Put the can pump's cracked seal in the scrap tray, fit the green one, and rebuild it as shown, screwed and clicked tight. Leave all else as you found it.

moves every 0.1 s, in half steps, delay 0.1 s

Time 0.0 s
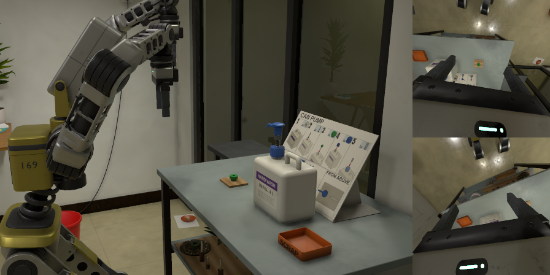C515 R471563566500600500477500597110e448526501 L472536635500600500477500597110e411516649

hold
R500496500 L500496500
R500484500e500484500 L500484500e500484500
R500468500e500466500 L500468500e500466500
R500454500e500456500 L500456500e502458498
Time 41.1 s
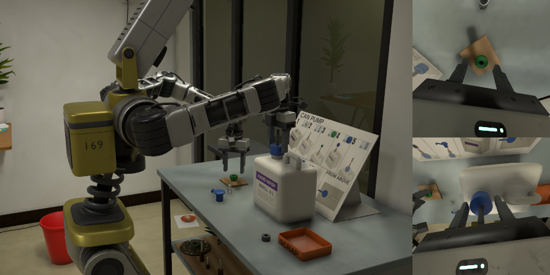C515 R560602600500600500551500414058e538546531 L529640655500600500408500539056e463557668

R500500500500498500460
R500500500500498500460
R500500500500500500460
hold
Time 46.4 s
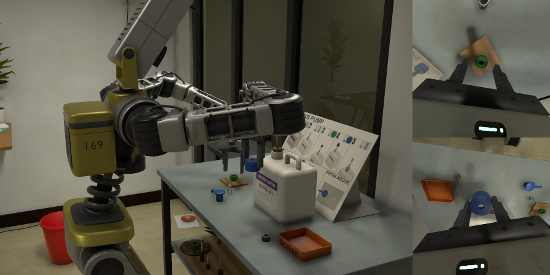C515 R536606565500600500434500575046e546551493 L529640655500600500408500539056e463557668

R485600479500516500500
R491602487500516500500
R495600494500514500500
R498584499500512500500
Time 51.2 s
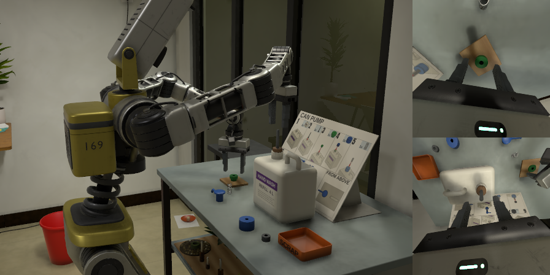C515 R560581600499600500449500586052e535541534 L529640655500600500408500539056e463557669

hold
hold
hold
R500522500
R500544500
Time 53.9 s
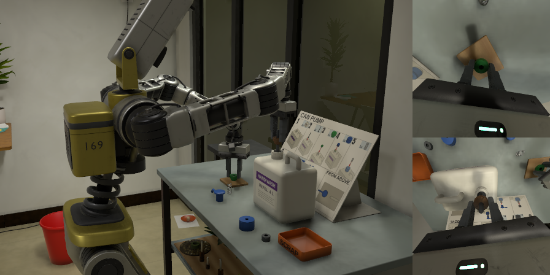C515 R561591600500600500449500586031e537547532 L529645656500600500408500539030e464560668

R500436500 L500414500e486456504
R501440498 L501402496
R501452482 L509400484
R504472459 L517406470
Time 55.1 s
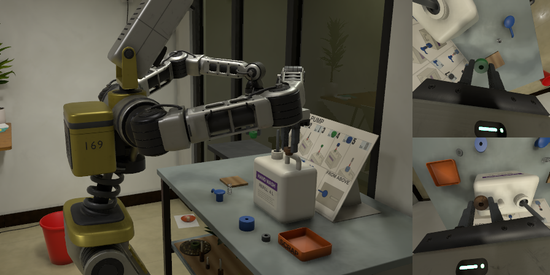C515 R565595568500600500449500586031e546546500 L545594627500600500408500539030e477538655

R510558419 L541440427
R510558419 L541440425
R509558421 L541440425
R509560421 L540446429
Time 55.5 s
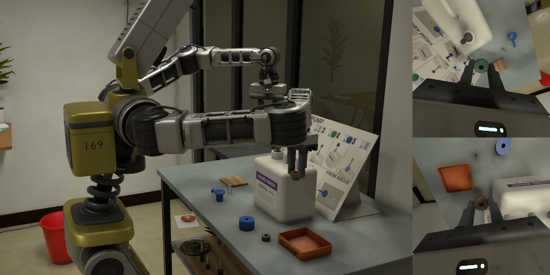C515 R567608550500600500449500586031e545553483 L554581611500600500408500539030e487532641

R510560419 L531478447
R509562423 L518512468
R507570435e481522452 L510520486
R505578449e483520466 L504510493
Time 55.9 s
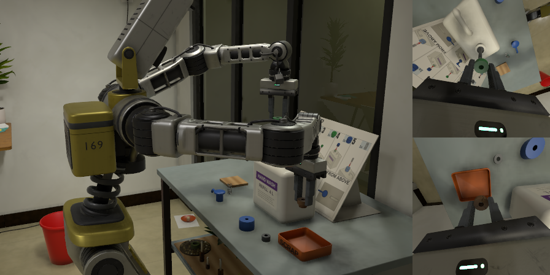C515 R569622533500600500449500586031e541559468 L560578600500600500408500539030e494531628

R502572471
R502558488 L500502500
R501534496
R500514500
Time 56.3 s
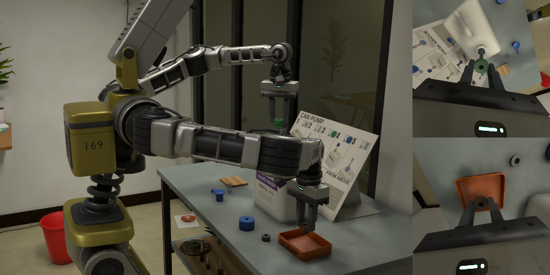C515 R569636527500600500449500586031e539564464 L561579600500600500408500539030e495532628

R500504500
hold
hold
R500500500
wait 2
R500524500
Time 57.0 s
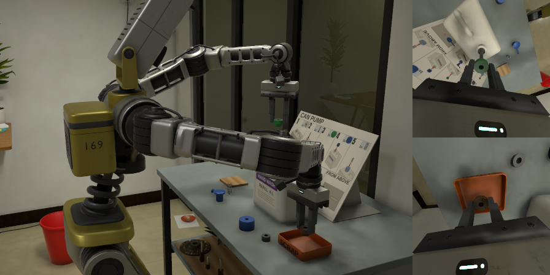C515 R569637527500600500449500586031e539565464 L561579600500600500408500539030e495532628

R500546500
R500546500
R499534502
R500520500
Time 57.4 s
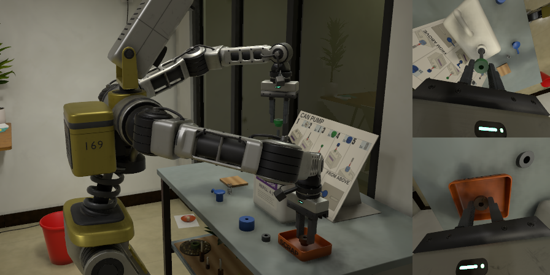C515 R570645527500600500449500586031e539568466 L561579600500600500408500539030e495532628

R500508500
R500502500
R500502500500500500515 L500502500
L500512500
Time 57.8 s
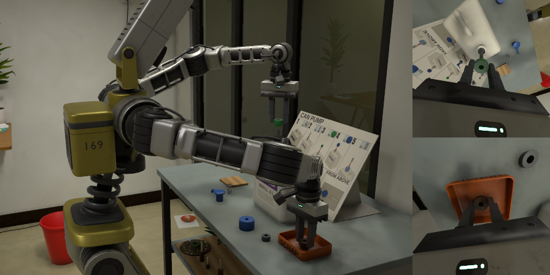C515 R570647527500600500449500586031e539569466 L561579600500600500408500539030e495532628

L500526500
L500536500
R500496500 L500542500
R500472500 L500554500
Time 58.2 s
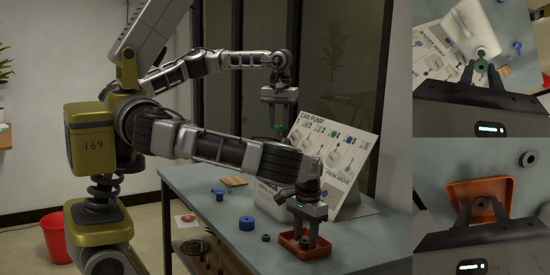C515 R570647527500600500449500586046e539569466 L561585600500600500408500539030e495534629

R498444501 L500562500
R494422507 L500560500e504520507
R485414514500500500520 L500550500
R466424529 L500536500
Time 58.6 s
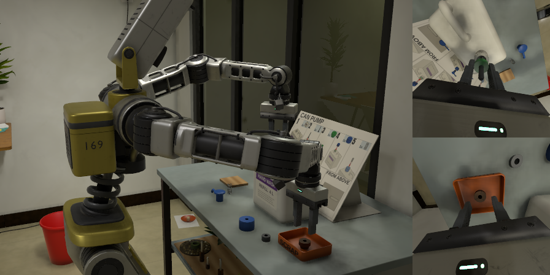C515 R568634528500600500449500586046e539565464 L561597600500600500408500539030e496539631

R447442545 L500524500
R437464556 L500514500
R429484562e519490539 L500506500
R427496563e519494549 L500502500
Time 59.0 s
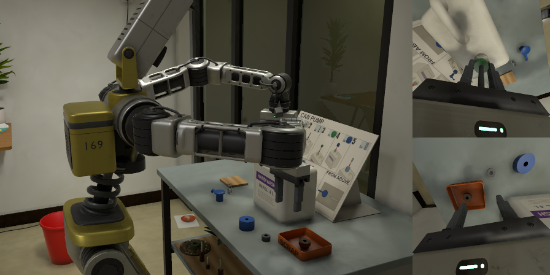C515 R557623538500600500449500586066e540561467 L561602600500600500408500539030e496541632

R426502565e520500552
R428508564e519504560
R432518561e516508563
R443542552
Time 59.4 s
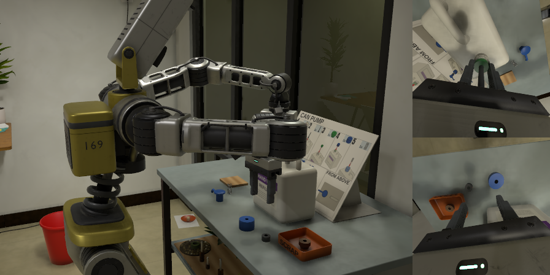C515 R541624552500600500449500586066e544560479 L561602600500600500408500539030e496541632

R457564537
R475566520
R491556508
R499534502
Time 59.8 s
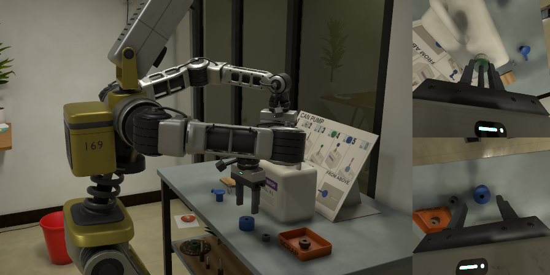C515 R532637559500600500449500586066e546566490 L560602600500600500408500539030e496542632

R500516500
hold
hold
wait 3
R502518501 L500502500500500500518
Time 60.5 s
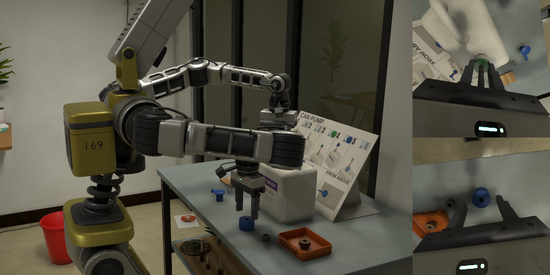C515 R532640559500600500449500586066e546569490 L560602600500600500408500539030e496542632

R502536501
R502536501
R499526502 L500496500
R499516502 L500474500
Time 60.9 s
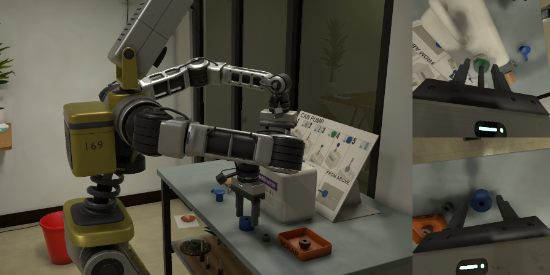C515 R533646559500600500449500586066e546572491 L560603600500600500408500539048e496542632

R500508500500500500460 L500450500
R500502500500500500460 L500432500
R500502500500500500460 L500426500
R500500500500500500490 L500430500
